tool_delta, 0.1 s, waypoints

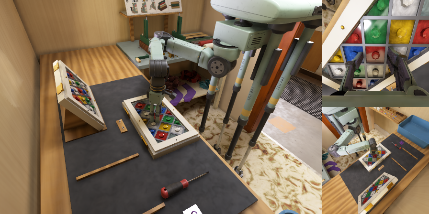R -3 565 669, 1 100 0, -29 1 -96, 63. Base. Camera 622, 2 61 79, 100 -3 0

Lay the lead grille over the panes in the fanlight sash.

R500500501499500501490 B501500500
